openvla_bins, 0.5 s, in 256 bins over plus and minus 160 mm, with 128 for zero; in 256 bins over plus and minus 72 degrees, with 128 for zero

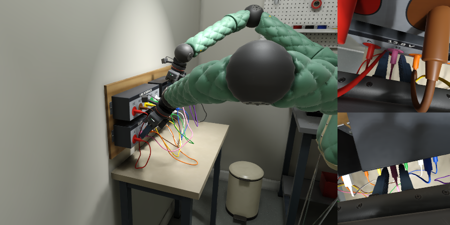R -3 -99 1226, -35 84 41, 36 -28 89, 23. L -99 87 1019, -56 70 45, 36 -28 89, 23. Base. Camera 1321, 1 -95 -30

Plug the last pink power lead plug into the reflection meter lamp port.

137 108 118 128 128 128 53 150 100 110 128 128 128 53 128 128 128
